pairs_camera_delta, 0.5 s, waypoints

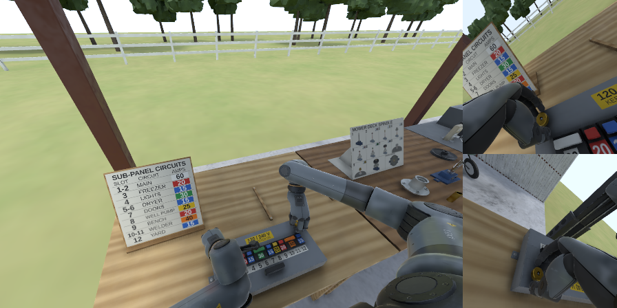R 266 275 676, 0 79 62, -2 61 -79, 31, tips 17 23 123, 26 70 125, 6 71 125, -13 40 66. L -47 339 592, 0 79 62, 51 53 -68, 32, tips 17 -23 123, 26 -70 124, 6 -71 125, -13 -40 66. Base. Camera 707, 0 -79 -61

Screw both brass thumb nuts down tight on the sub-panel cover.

R: position x=+0 y=+0 z=+1 rotation rx=+0.0 ry=+0.1 rz=+0.1 grip=+1 thumb thumb_x=+0 thumb_y=+0 thumb_z=+0 index index_x=+0 index_y=+0 index_z=+0 middle middle_x=+0 middle_y=+0 middle_z=+0 ring ring_x=+0 ring_y=+0 ring_z=+0 | L: position x=+0 y=+0 z=+1 rotation rx=-0.1 ry=+0.0 rz=+0.2 grip=+1 thumb thumb_x=+1 thumb_y=+0 thumb_z=+0 index index_x=+1 index_y=+0 index_z=+0 middle middle_x=+0 middle_y=+0 middle_z=+0 ring ring_x=+0 ring_y=+0 ring_z=+0 | base forward=+0 left=+0 turn_left=+0.0
